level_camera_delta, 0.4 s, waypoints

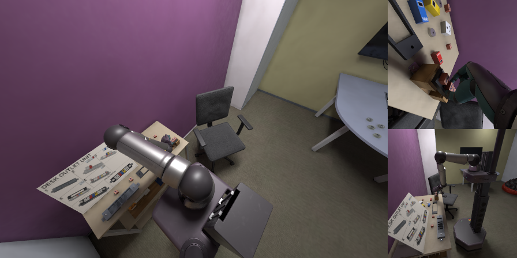R -189 911 557, 40 78 49, -78 1 62, 11, tips 15 28 124, 15 61 125, 7 45 63, -10 43 56, -22 42 51. Base. Camera 1776, 0 80 60, 100 0 0

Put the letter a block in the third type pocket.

R500494500501500499509t500493500i500508500m500500501r500499500l500500500 B500501500
